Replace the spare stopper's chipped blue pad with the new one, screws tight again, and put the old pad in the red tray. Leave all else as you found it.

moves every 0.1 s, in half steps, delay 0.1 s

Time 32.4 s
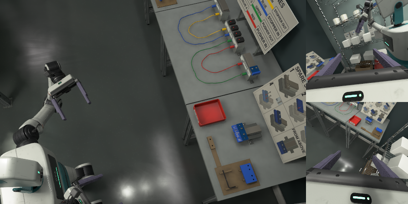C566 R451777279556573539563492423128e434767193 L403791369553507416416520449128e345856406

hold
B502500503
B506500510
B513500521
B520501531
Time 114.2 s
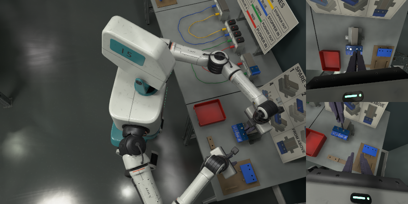C566 R587823319549584524545499411024e502782250 L608818354499600500535500406004e566761415

L501500499500606500500
L500500500500606500500
L499500501499604499500
L500500500499604499500
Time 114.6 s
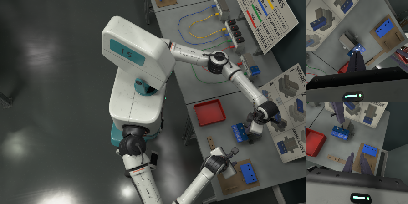C566 R587823319549584524545499411024e502782250 L608819354500600500456500410004e566760415

L500500500500604500500
L500500500500604500500
L500498500500604500500
L501498501500604500500
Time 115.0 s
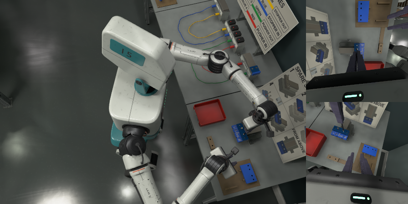C566 R587823319549584524545499411024e502782250 L608819354500600500405500470004e566760416

L500500500500606500500
L500500500500606500500
L501500499501604501500
L503500500501604501500
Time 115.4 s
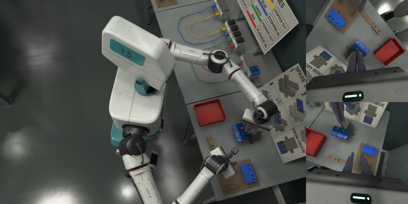C566 R587823319549584524545499411024e502782250 L608818354500600500413500548004e566760416

L500500500500606500500
L499500501499604499500
L499500499500604500500
L500502497501606501500
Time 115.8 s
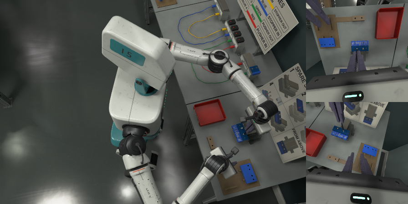C566 R587823319549584524545499411024e502782250 L608819354500600500474500597004e566759416

L500504500500598500500
L500506500500560500500
L500508500
L500506500500502500500
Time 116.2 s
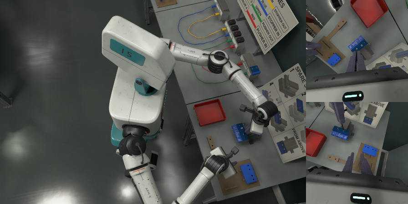C566 R587823319549584524545499411024e502782250 L608820354500600500531500595004e566760415

hold
L500500500
hold
L500500500500494500500
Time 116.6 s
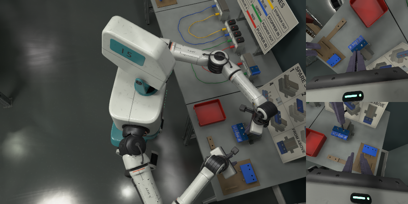C566 R587823319549584524545499411024e502782250 L608820354500600500531500595004e566760416

L500500500500456500500
L500500500500414500500e500508500
L500500500500398500500
L500500500500396500500
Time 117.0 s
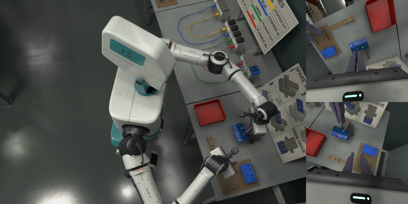C566 R587823319549584524545499411024e502782250 L608820354500600500487500599004e566761415

L500500500500394500500
L500500500500394500500
L500500500500394500500
L500500500500394500500
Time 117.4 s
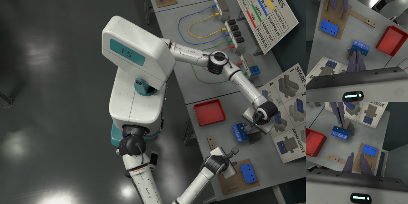C566 R587823319549584524545499411024e502782250 L608820354499600500419499559004e566761415

L500500500500394500500
L501500501500394500500
L500500500501394499500
L500500500501394499500
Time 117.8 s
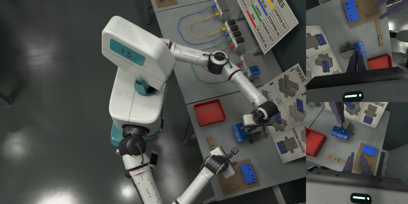C566 R587823319549584524545499411024e502782250 L608820354499600500402499481004e566761415

L500500500501396499500
L500500500500394500500
L500500500500394500500
L500500500501394499500
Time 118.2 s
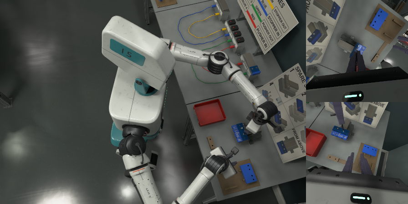C566 R587823319549584524545499411024e502782250 L608820354499600500447499415004e566761416

L500500500501394499500e500510497
L500500500500394500500
L500500500500394500500
L500500500500394500500
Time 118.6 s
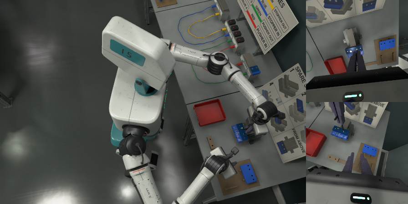C566 R587823319549584524545499411024e502783250 L608820354500600500526500403004e566763416

L500500500500394500500
L501500499501394501500
L501500499501394501500
L500500500501396499500
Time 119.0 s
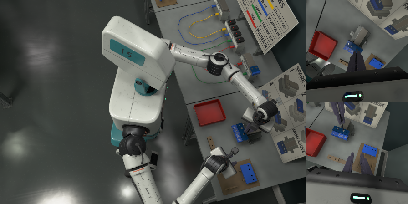C566 R587823319549584524545499411024e502782250 L608820354499600500588501453004e566763415

L500500500501396499500
L500498500500402500500
L500494500500444500500
L500488500500498500500
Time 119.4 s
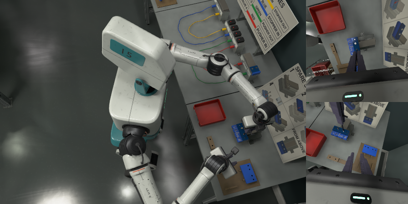C566 R587823319549584524545499411024e502782250 L608820354500600500597500524004e566763415

L500488500500550500500
L499498499500586500500
L500502500500602500500
L501500501497604500500
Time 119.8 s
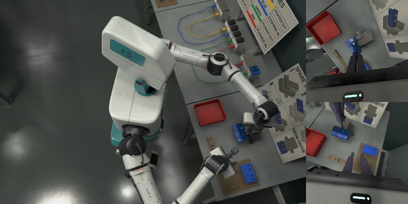C566 R587823319549584524545499411024e502782250 L608819354500600501598501480004e566762414

L501498501497604500500
L500498500500604500500
L499500499501604499500
L499500499500604500500
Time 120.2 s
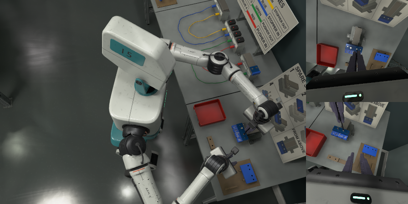C566 R587823319549584524545499411024e502782250 L608818354500600500553500415004e566761415

L501500501499604501500
L501500501499604501500
L499500501499604499500
L500500500499606499500
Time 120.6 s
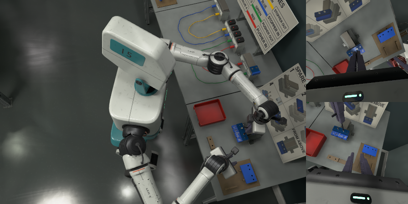C566 R587823319549584524545499411024e502782250 L608818354499600500476500403004e566761415

L500500500500606500500
L500500500500604500500
L500500500500604500500
L500500500500604500500
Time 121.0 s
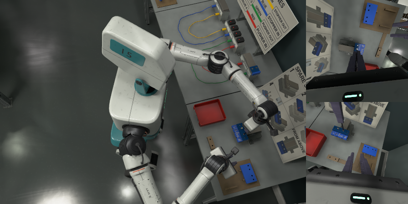C566 R587823319549584524545499411024e502782250 L608818354500600500413500451004e566761416

L500500500500604500500
L500500500500606500500
L501500501499606501500
L500500500500604500500
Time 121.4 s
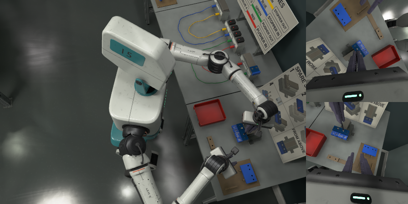C566 R587823319549584524545499411024e502782250 L608818354500600500405500530004e566760416

L501500501500604500500
L500500500500604500500
L500500500500604500500
L500500500500606500500
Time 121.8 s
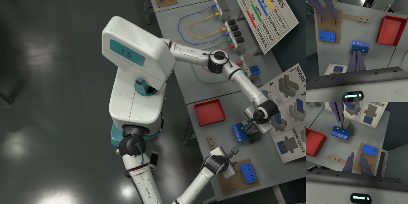C566 R587823319549584524545499411024e502782250 L608819354500600500455500590004e566760416

L500500500500606500500
L501502499500598500500
L501506499500560500500
L499510499
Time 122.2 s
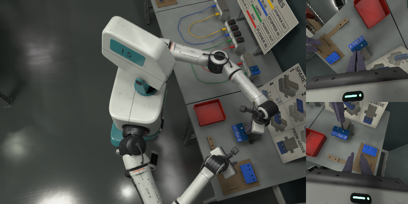C566 R587823319549584524545499411024e502782250 L608819354499600500528500596004e566760415

hold
L500502500500500500500
hold
hold
L500500500500454500500
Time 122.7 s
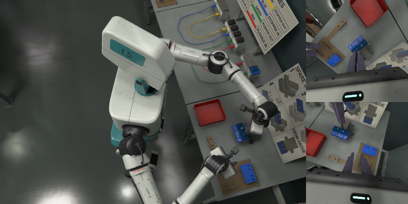C566 R587823319549584524545499411024e502782250 L608820354499600500531500595004e566760415

L500500500500410500500
L500500500500396500500
L500500500500394500500
L500500500500394500500
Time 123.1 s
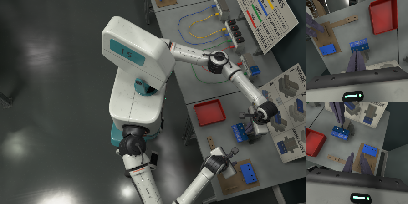C566 R587823319549584524545499411024e502782250 L608820354499600500477500597004e566760415

L500500500500396500500e501510499
L500500500500396500500
L500500500500394500500
L500500500500394500500
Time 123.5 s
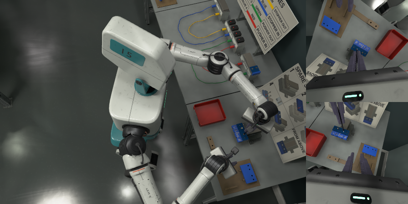C566 R587823319549584524545499411024e502782250 L608820354499600500414499550004e566762415

L500500500500394500500
L500500500500394500500
L500500500501394499500
L500500500501394499500
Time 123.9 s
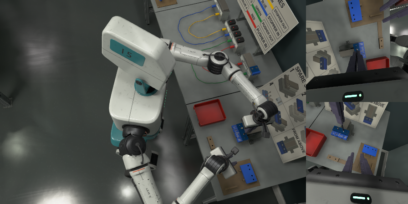C566 R587823319549584524545499411024e502782250 L608820354499600500404499471004e566762416

L500500500500394500500
L500500500500394500500
L500500500500394500500
L500500500501394499500
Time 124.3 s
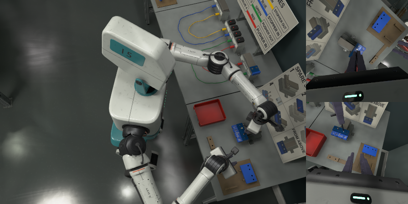C566 R587823319549584524545499411024e502782250 L608820354500600500456499410004e566762416

L500500500500394500500
L500500500500394500500
L501500499501394501500
L501500499501394501500
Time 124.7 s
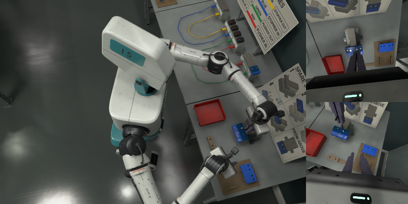C566 R587823319549584524545499411024e502782250 L608820354500600499535499406004e566762416

L500500500501394499500
L500500500501396499500
L500500500500396500500
L500500500500394500500e500510500
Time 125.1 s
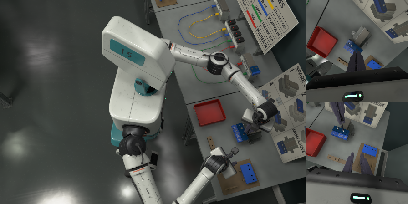C566 R587823319549584524545499411024e502782250 L608820354500600500592500462004e566762415

L500498500500402500500
L500494500500446500500
L500490500500496500500
L499492499500544500500
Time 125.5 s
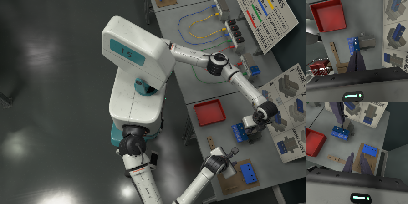C566 R587823319549584524545499411024e502782250 L608819354500600500597500525004e566763415

L499496499500578500500
L500500500500590500500
L500500500500592500500
L500502500500592500500
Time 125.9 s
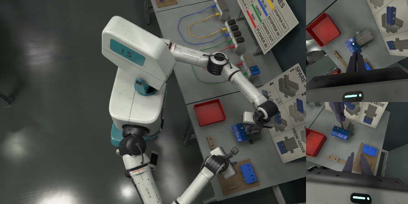C566 R587823319549584524545499411024e502782250 L608818354500600500597500476004e566762415

L500504500500586500500
L500506500500554500500
L500508500
hold
